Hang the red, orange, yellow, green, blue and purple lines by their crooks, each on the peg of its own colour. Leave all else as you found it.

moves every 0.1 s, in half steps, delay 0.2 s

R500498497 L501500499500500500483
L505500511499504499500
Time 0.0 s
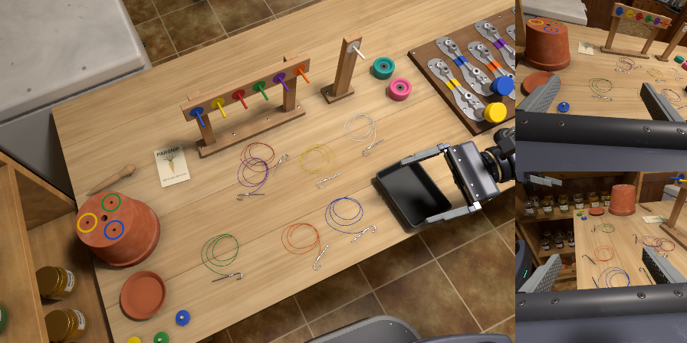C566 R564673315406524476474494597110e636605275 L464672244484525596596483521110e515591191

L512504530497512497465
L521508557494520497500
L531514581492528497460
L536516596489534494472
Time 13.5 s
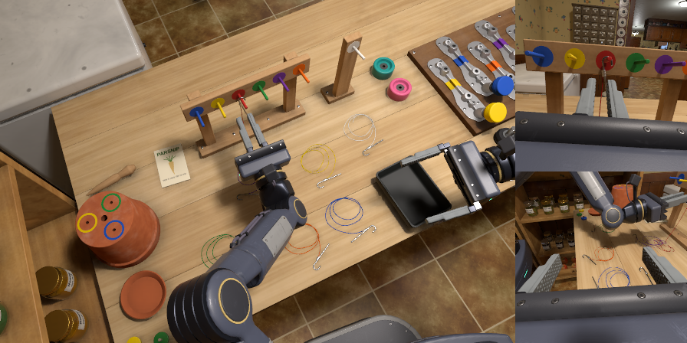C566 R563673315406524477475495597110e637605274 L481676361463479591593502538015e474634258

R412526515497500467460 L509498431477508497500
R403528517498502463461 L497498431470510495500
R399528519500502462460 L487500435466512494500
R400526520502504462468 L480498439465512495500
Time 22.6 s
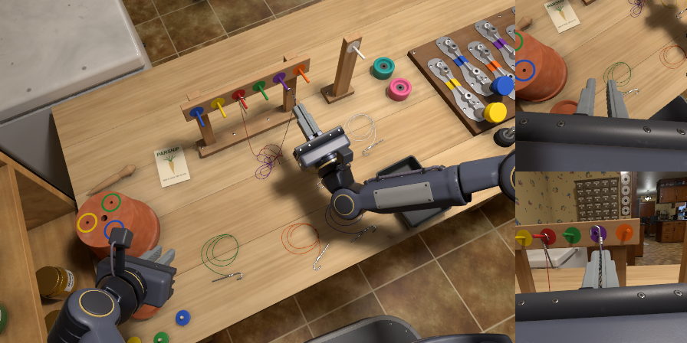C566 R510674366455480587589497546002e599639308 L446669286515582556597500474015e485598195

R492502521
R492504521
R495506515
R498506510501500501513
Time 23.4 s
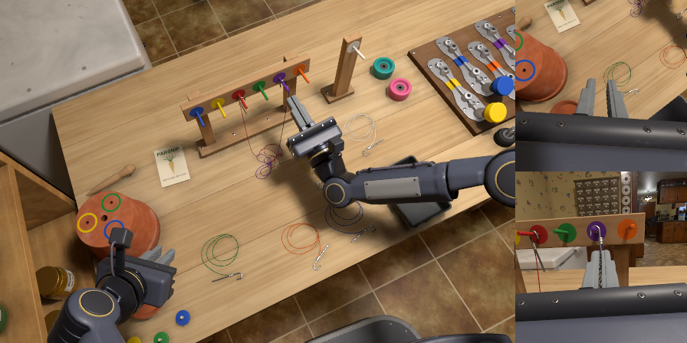C566 R506676373455479587589498546002e596643309 L446669286515582556597500474015e485598195

hold
R512500478499500499500
R521500458497498497500
R524502452492490488500
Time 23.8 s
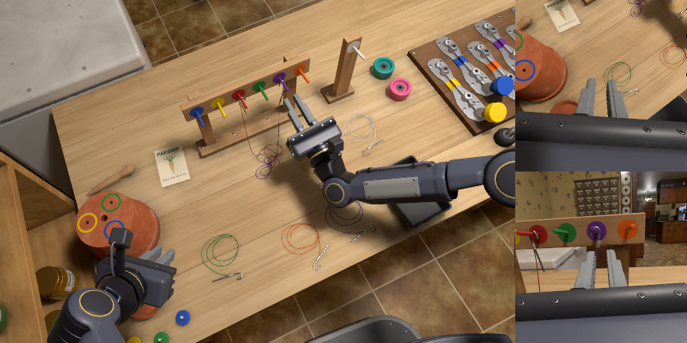C566 R506676373455479587589498546015e596643309 L446669286515582556597500474015e485598195

R519506459488482478500
R518508466487476471500
R515510472487476471500
R513510476485476473500
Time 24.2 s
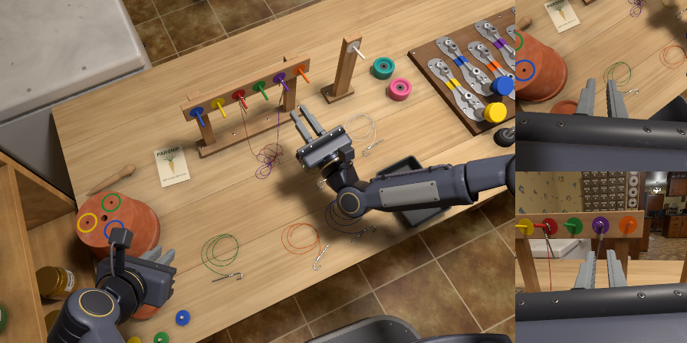C566 R510677365448488584585493552015e602636307 L446669286515582556597500474015e485598195

R515512478485476473500
R518512478487476471500
R520514478485476470500
R520514478485474470500
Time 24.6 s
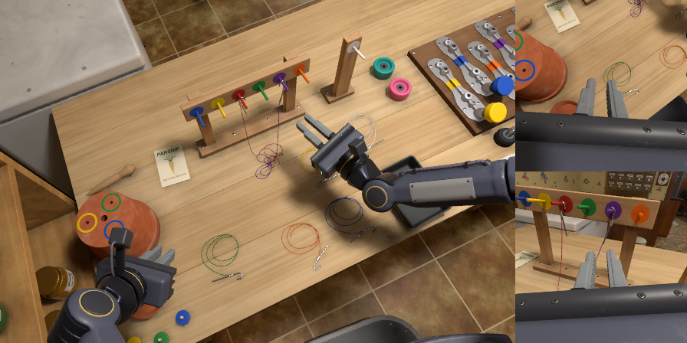C566 R513679360433508574572482567015e612627302 L446669286515582556597500474015e485598195

R523514478487474471500
R526516481485474473500
R527518482485474473500
R529520484485474473500
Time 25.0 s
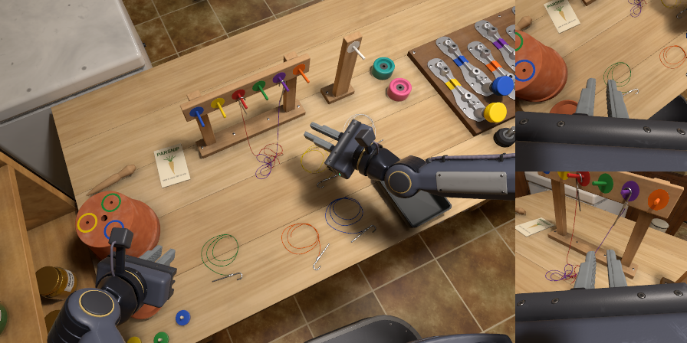C566 R517683355425529560555476580015e620620296 L446669286515582556597500474015e485598195

R532522484487472471500
R532522484486472474500
R533526482486472474500
R533530482485472476500
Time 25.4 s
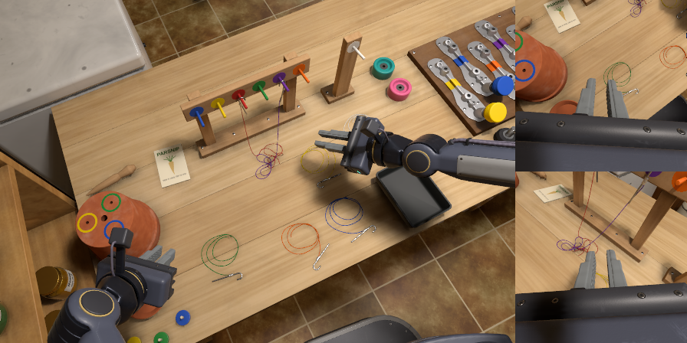C566 R523687352424550541533476591015e627619295 L446669286515582556597500474015e485598195

R533532482486470477500
R532536484486468477500e512536524
R532538484488468478500
R529542484486468480500
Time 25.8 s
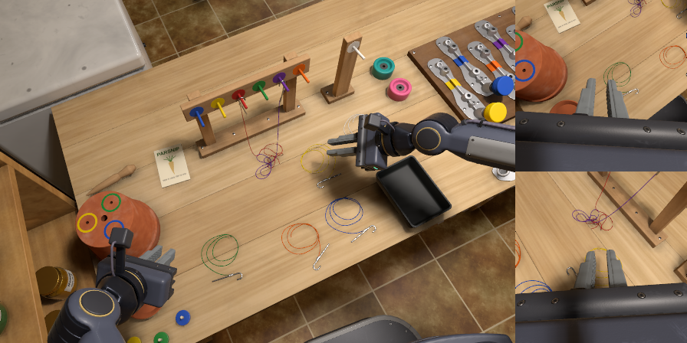C566 R529693349428566520510481598015e632623297 L446669286515582556597500474015e485598195

R526542484485468481500
R522540485486468483500
R519536488489472486500
R513528490492478488500
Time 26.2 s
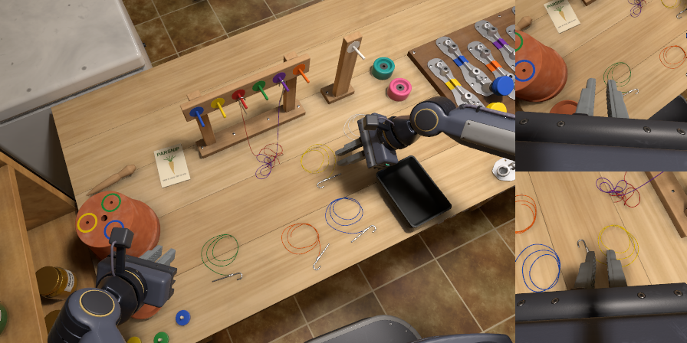C566 R535702346436577497485491598015e632631303 L446669286515582556597500474015e485598195

R510520493495486491500
R504508496496492496500
hold
R500498497500500500500
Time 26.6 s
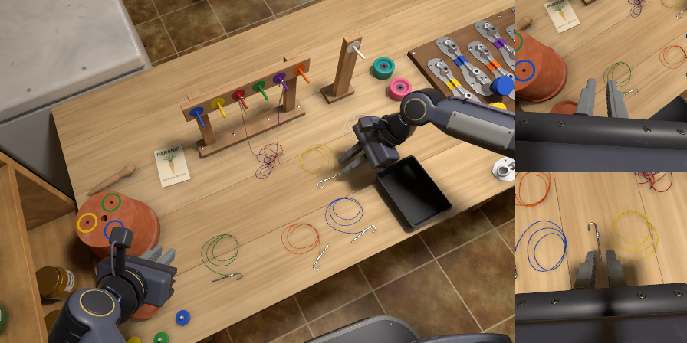C566 R538708344445581482469499595015e628636306 L446669286515582556597500474015e485598195

hold
hold
R492508497
R483518494
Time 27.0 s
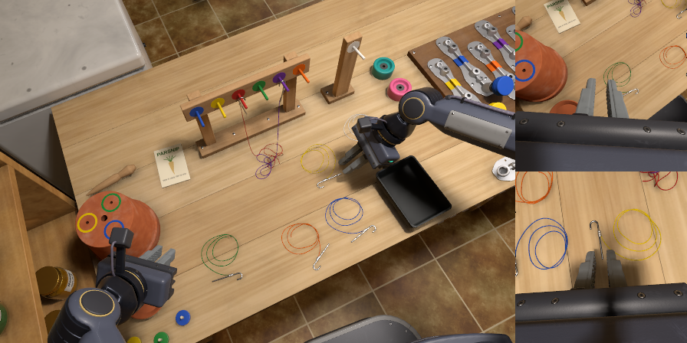C566 R538708344446582481468500595015e627637307 L446669286515582556597500474015e485598195

R478528491
R480532491
R489528494
R496520496
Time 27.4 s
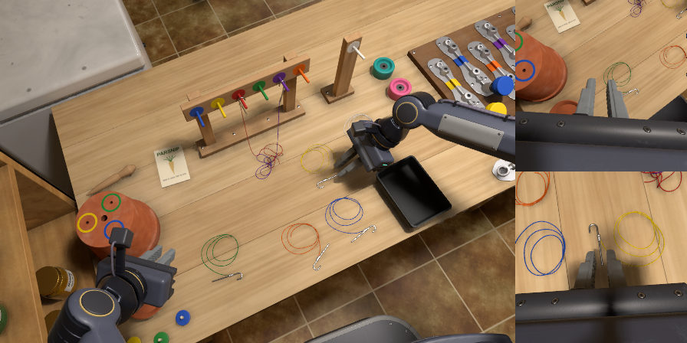C566 R535712343445582481468500595015e625638308 L446669286515582556597500474015e485598195

R500510497
hold
R501502499
R501502499500500500485
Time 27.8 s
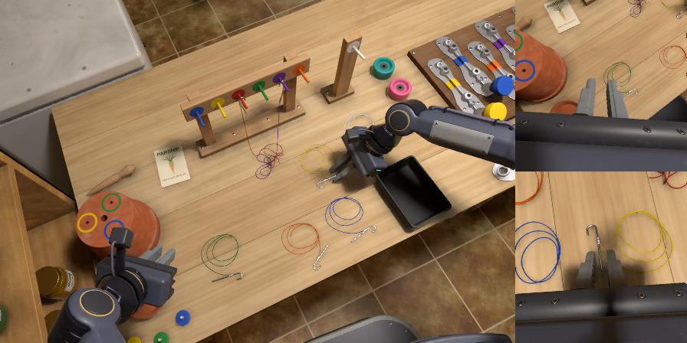C566 R533716343445582481468500595015e624640309 L446669286515582556597500474015e485598195

hold
hold
hold
hold
hold
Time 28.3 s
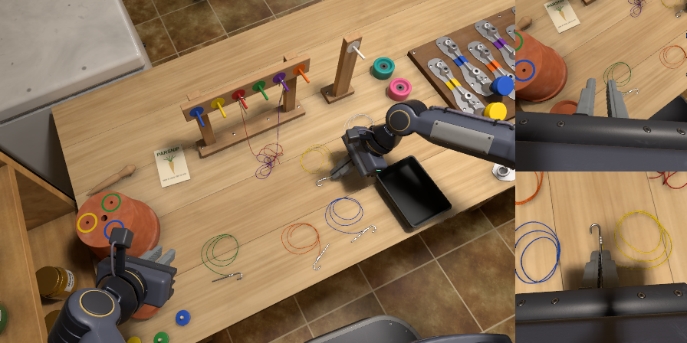C566 R533716343445582482468500595002e624640309 L446669286515582556597500474015e485598195

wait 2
R502482496
R499458496500504503500e509486492
R487432498504512513500e523474484
R477424499507520521500e530468480
R463426499509526527500e523466478
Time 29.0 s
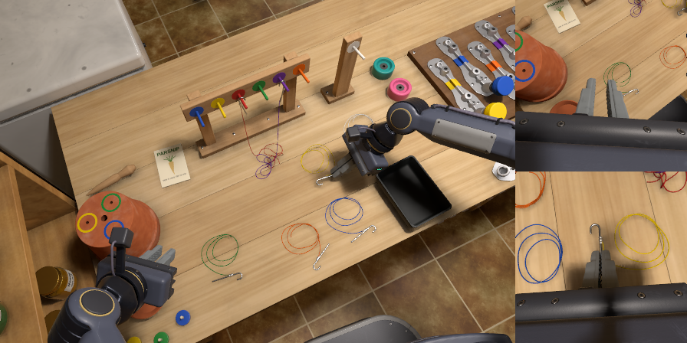C566 R533713342444581482469500595002e625639308 L446669286515582556597500474015e485598195

R449434496509526527500e513474482
R434442494509526527500
R427450493509526527500
R420458491509528530500
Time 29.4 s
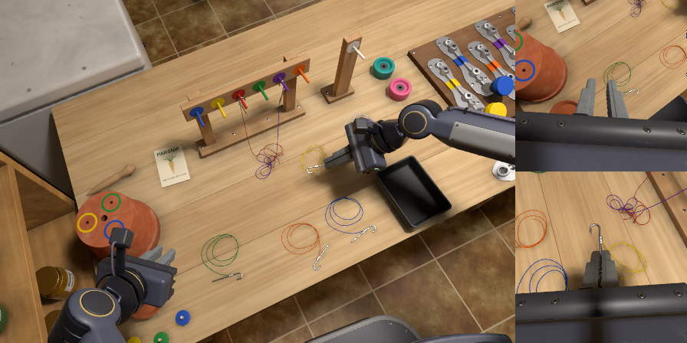C566 R525698342430571497486490599002e629632304 L446669286515582556597500474015e485598195

R421466490509528530500
R427472490511526529500
R431472491512528527500
R438476496511528526500
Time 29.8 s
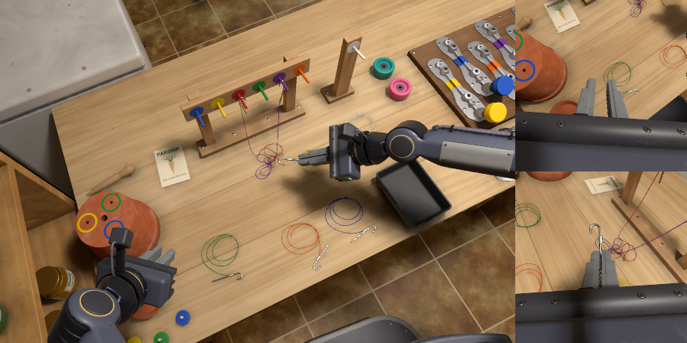C566 R509689341418556515507484598002e624628302 L446669286515582556597500474015e485598195

R445478497509528527500
R451480497509528527500
R456480500512528527500e430494490
R460478502511528526500e431500491
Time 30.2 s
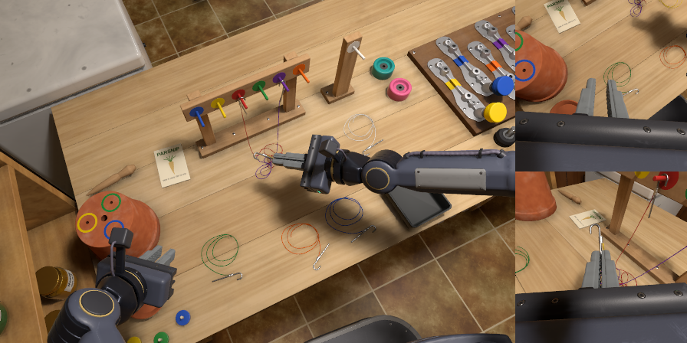C566 R496684340414538535530480594002e612624300 L446669286515582556597500474015e485598195

R465480503511528526500
R467482506511530526500
R470484509511528526500
R473482512509528527500
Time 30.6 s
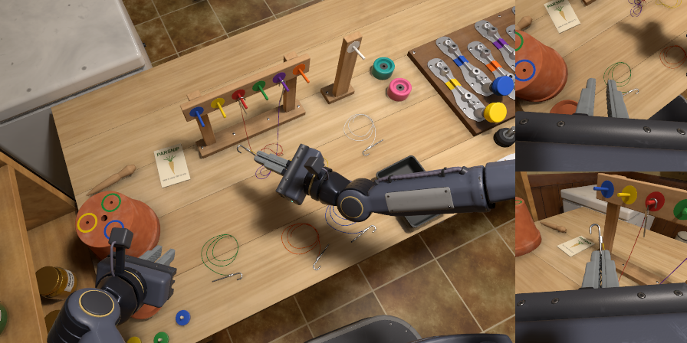C566 R487681340418518554551482584002e598625299 L446669286515582556597500474015e485598195

R474482516509528527500
R478482518511530526500
R481484521511528526500
R487486524511526526500
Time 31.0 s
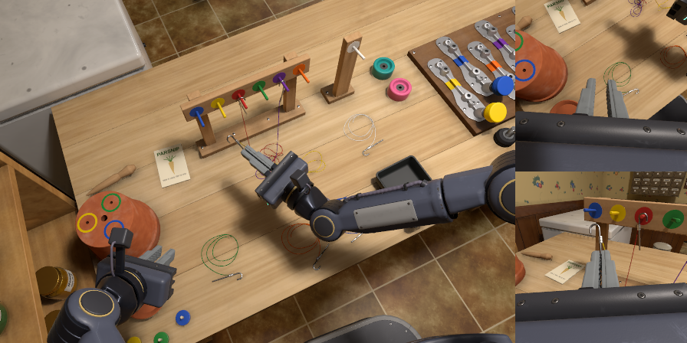C566 R480678343429500570570488571002e586632300 L446669286515582556597500474015e485598195

R494490525509524524500
R498492518507518519500
R501494513503512511500
R501496504503506506500
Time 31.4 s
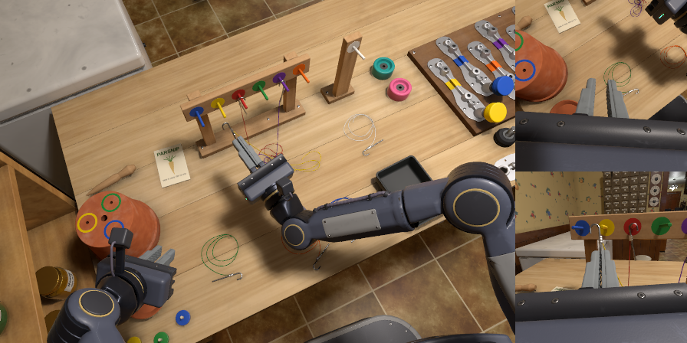C566 R477675348445483582583497555002e574641299 L446669286515582556597500474015e485598195

hold
hold
hold
hold
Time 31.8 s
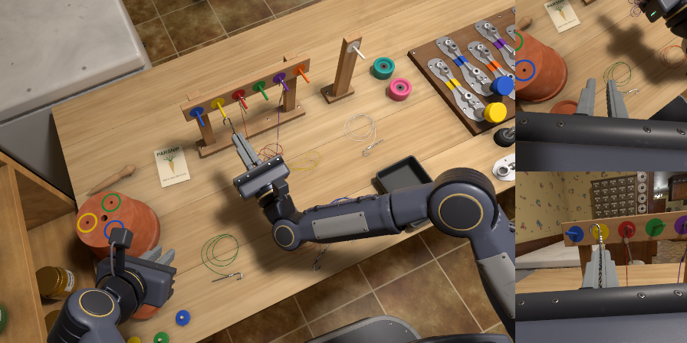C566 R477675350451479585586501550002e571644299 L446669286515582556597500474015e485598195

hold
R498496507
R495496515
R492500521
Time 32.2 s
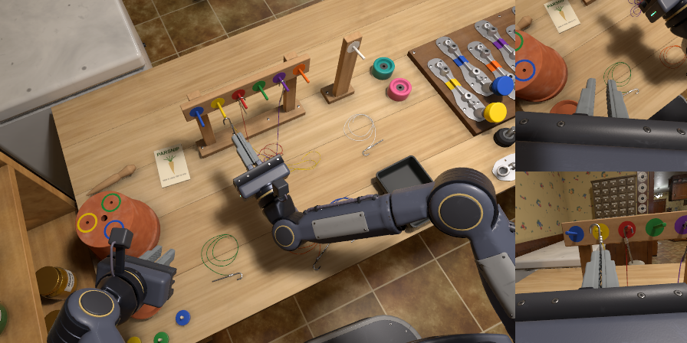C566 R477675350451479584586501551002e571644299 L446669286515582556597500474015e485598195

R492502524
R491502525
R492502524
R495504518
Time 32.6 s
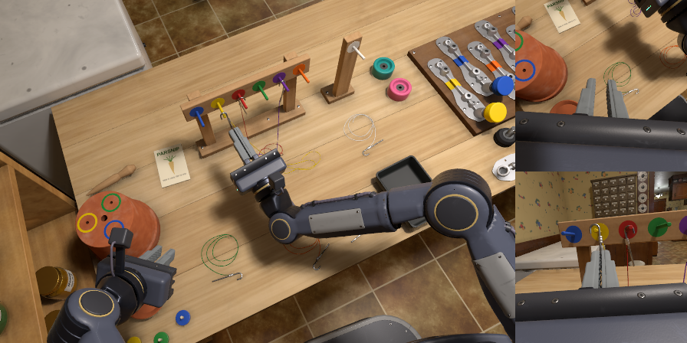C566 R475675353451479584586501551002e570646299 L446669286515582556597500474015e485598195

R498504510500500500513
R501504504
hold
hold
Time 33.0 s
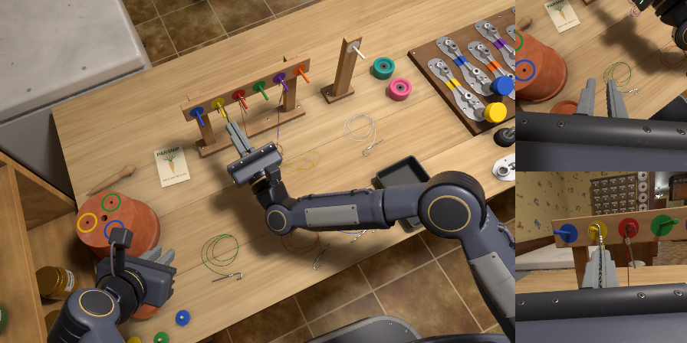C566 R473676358451479584586501550002e569649300 L446669286515582556597500474015e485598195

R501498499
hold
hold
hold
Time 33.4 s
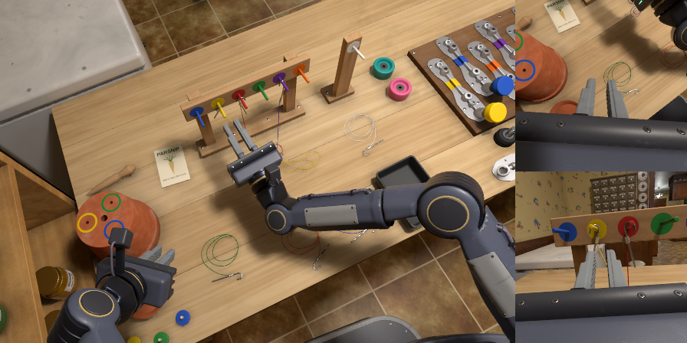C566 R473676358451479584586501550015e569649300 L446669286515582556597500474015e485598195

R512498478e500486494
R522498460499498499500
R524500450496490490500
R524504455493482479500
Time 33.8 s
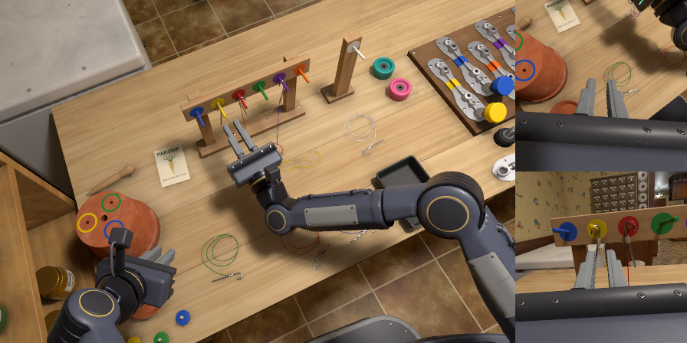C566 R473677357451479585586501550015e569648299 L446669286515582556597500474015e485598195

R522506460492476474500
R521506464492474474500
R521508467492474472500
R519508468492474472500
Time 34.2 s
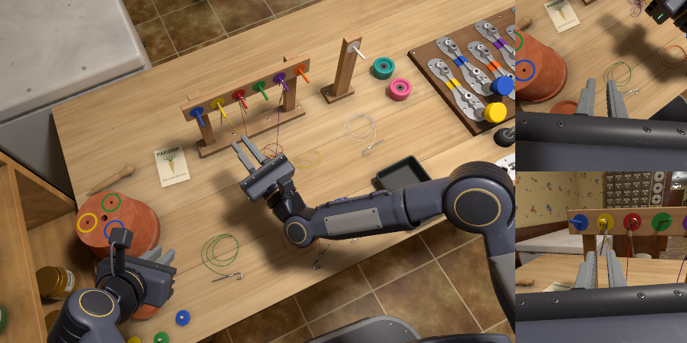C566 R478678347440489579580493560015e577639299 L446669286515582556597500474015e485598195

R522510468492474472500
R523510467494474473500
R525510468492474474500
R526510470492472474500
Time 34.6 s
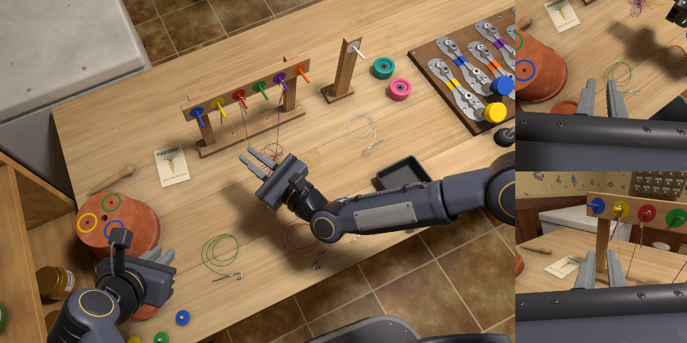C566 R482680341425507566564481574015e588629298 L446669286515582556597500474015e485598195

R530512468492472472500
R531512465494474473500
R531512465494474473500
R533512465494472473500
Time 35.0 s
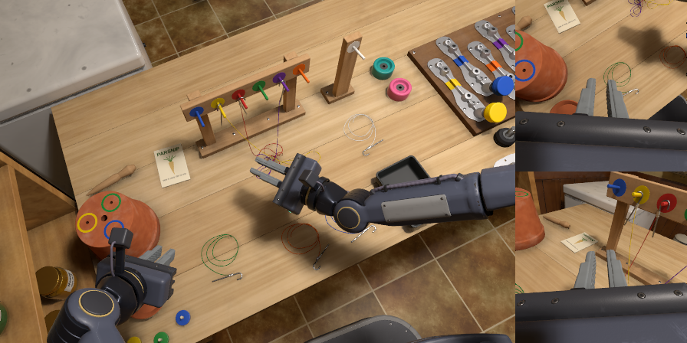C566 R487683334417525550544475586015e598621296 L446669286515582556597500474015e485598195

R536512468492472474500
R539512466492472474500
R539514466494472476500
R541514464494470476500
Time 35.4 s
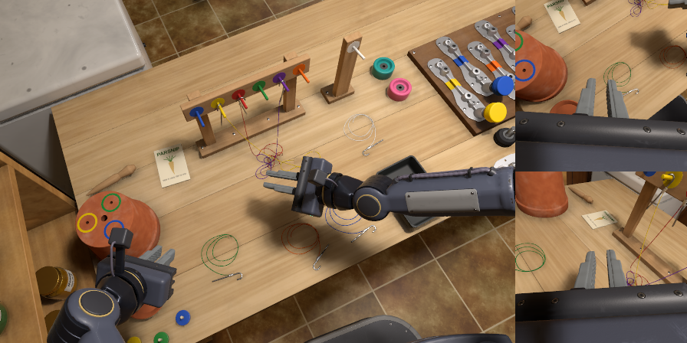C566 R493685327416543532522473594015e607617294 L446669286515582556597500474015e485598195

R542516463494470476500
R545516460494470476500
R546520459494470476500e527506505
R552524459494470476500
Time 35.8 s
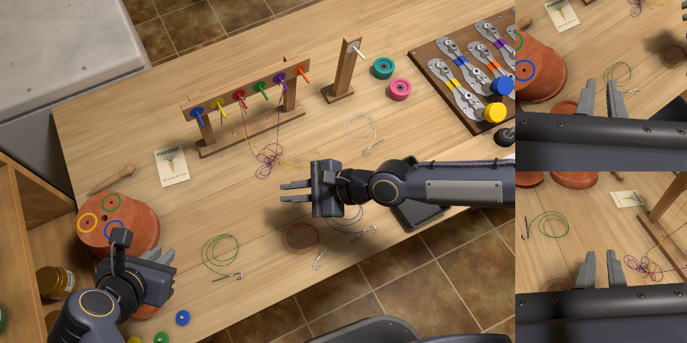C566 R502689320420559513497475597015e614616293 L446669286515582556597500474015e485598195

R552528459492470477500
R555530456492470477500
R555536456492470477500
R555540456491468479500
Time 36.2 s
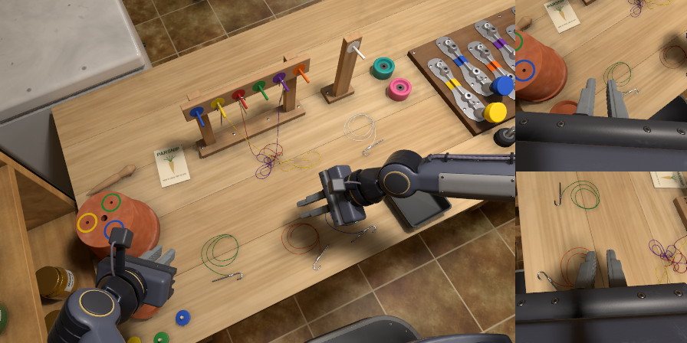C566 R512694312431572494473482595015e619617294 L446669286515582556597500474015e485598195

R548544460491470481500
R545546466492472483500
R533538474495480486500
R523524484496488490500
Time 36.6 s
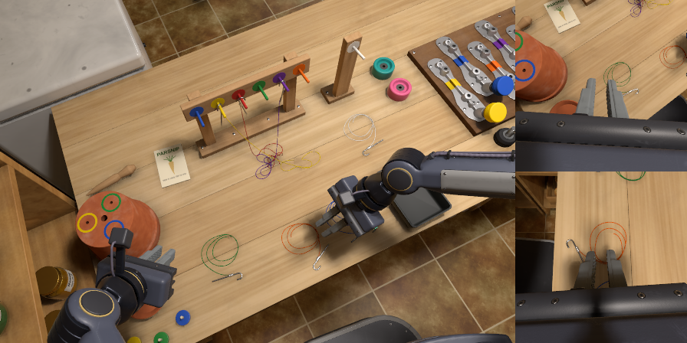C566 R523702303446580476451493587015e621619296 L446669286515582556597500474015e485598195

R512512489497492494500
hold
hold
hold
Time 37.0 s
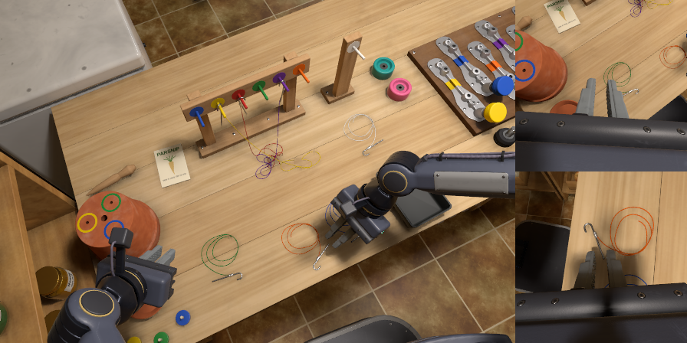C566 R528708299455583467441500581015e619621298 L446669286515582556597500474015e485598195

R494510494
R488520490
R482530487501502499500e481518515
R483532488e481518515
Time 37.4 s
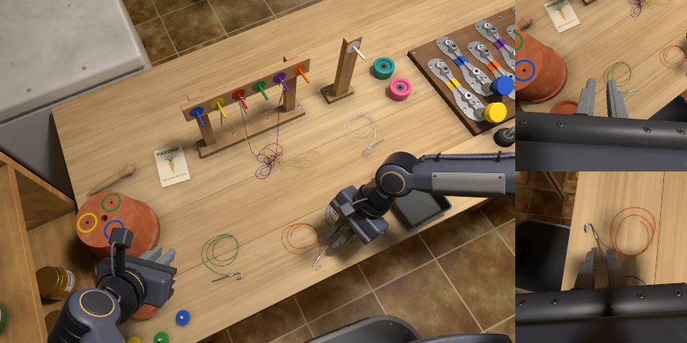C566 R527710299455583467441500581015e619622298 L446669286515582556597500474015e485598195

R490528493
R499520496
R500510497
hold
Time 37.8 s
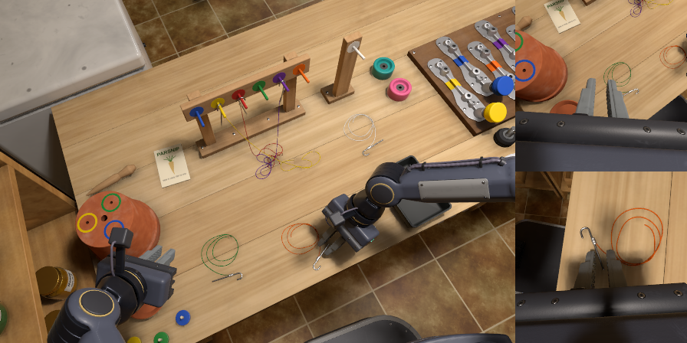C566 R524716297456584468442500581015e615625301 L446669286515582556597500474015e485598195

R501502499
R501502499500500500485
hold
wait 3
R501504499
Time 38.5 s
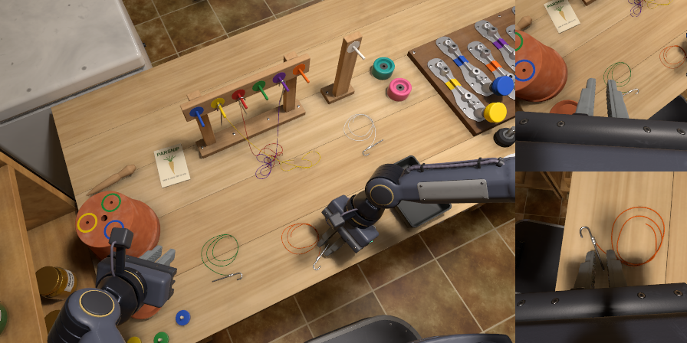C566 R524716297456584468442500581012e614625301 L446669286515582556597500474015e485598195

hold
hold
R500482500
R500460500503504503500
R497444506505514509500
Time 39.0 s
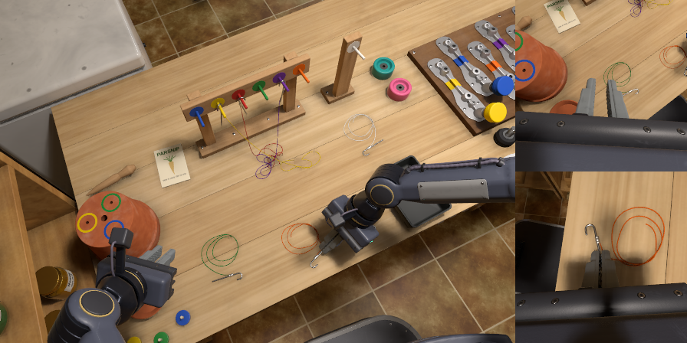C566 R524716297456584468442500581002e615625301 L446669286515582556597500474015e485598195

R498444513508526514500
R498450521509532519500
R498454527509534519500
R498458532509534519500
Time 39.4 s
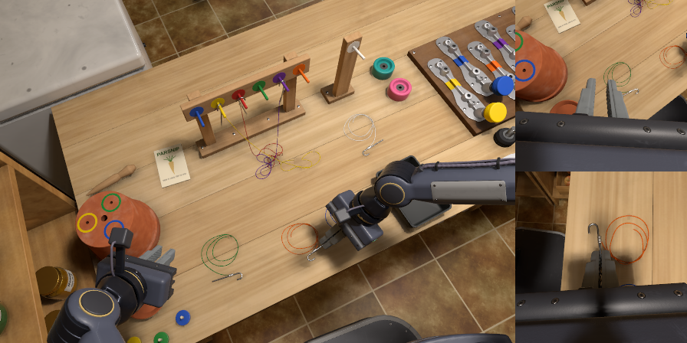C566 R523707298449582475450494586002e619619296 L446669286515582556597500474015e485598195

R498464535509532519500
R499466542509532519500
R500468547509532519500
R502472548509532519500
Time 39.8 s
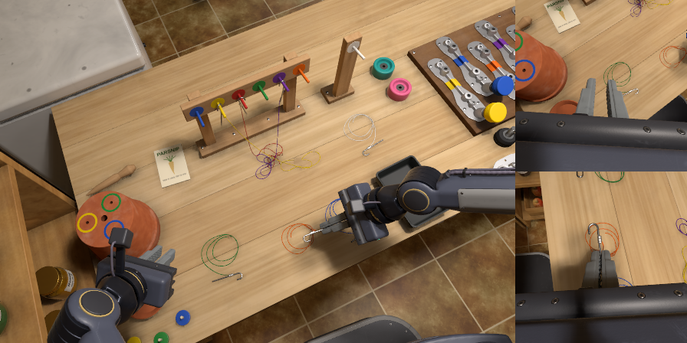C566 R522699305434575495474483595002e624613289 L446669286515582556597500474015e485598195

R500474552509532521500
R501476554511532523500
R503478558511530523500
R504478560511530523500
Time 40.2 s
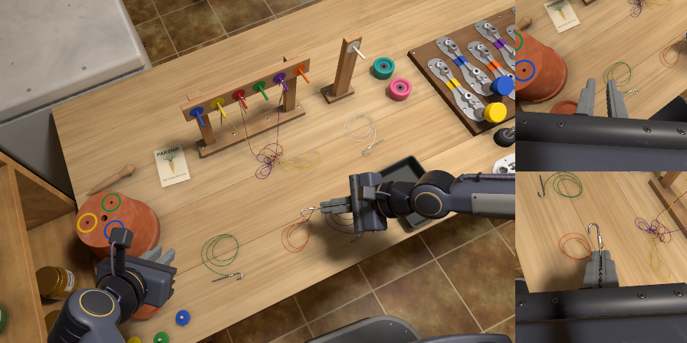C566 R522693315426565516499475597002e627610285 L446669286515582556597500474015e485598195

R503480561511530523500
R504480560512528524500e495514518
R504480560511526526500
R504478560509526527500
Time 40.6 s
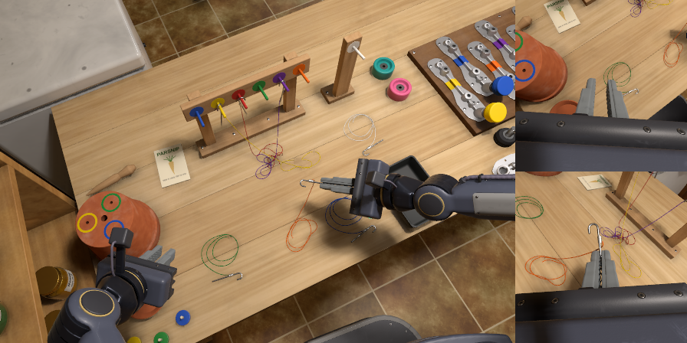C566 R522688328422551537524470592002e628612287 L446669286515582556597500474015e485598195

R504480560511526529500
R504480557511526529500
R503480555511524529500
R503480555511524529500
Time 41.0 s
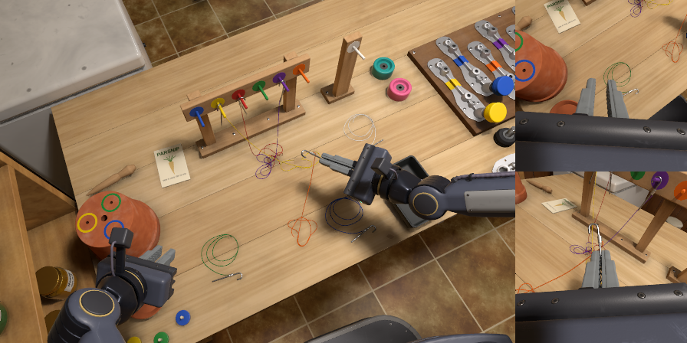C566 R523684341423532555547471583002e627617293 L446669286515582556597500474015e485598195

R503480555509524530500e484542535
R500480552511522531500e479546536
R499480551511522531500
R500482550509522533500
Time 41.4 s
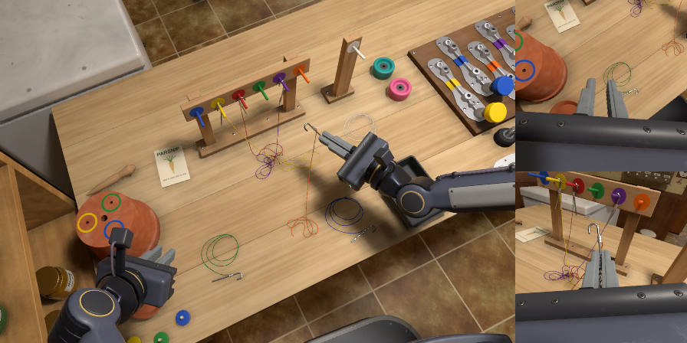C566 R523681353429513569566477572002e625625300 L446669286515582556597500474015e485598195

R497484547509520533500
R496486545509520530500
R493486539509518527500
R495490527508514520500
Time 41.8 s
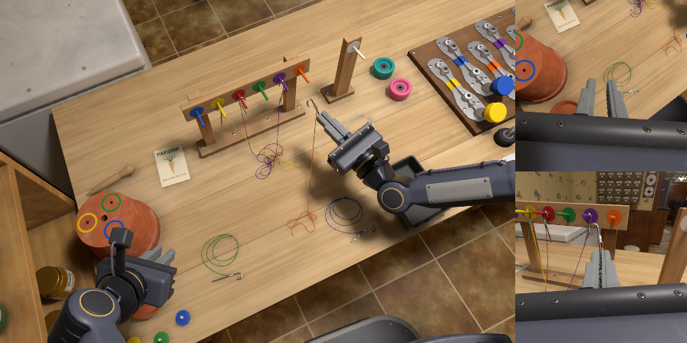C566 R522677364440493580580490559002e621636307 L446669286515582556597500474015e485598195

R497494514505508514500
R500496506
R501498501501502501500
hold
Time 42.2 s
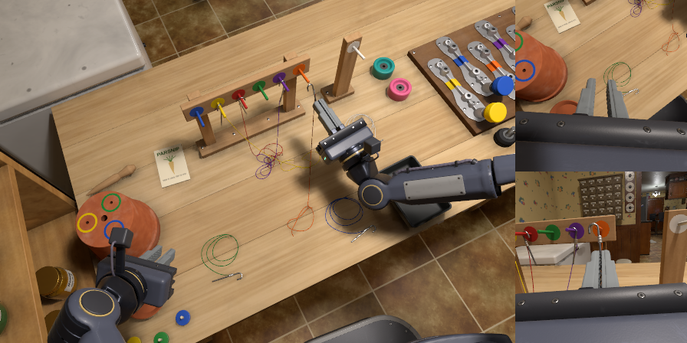C566 R521675370450480584586500551002e615645312 L446669286515582556597500474015e485598195

hold
R501498499
hold
hold
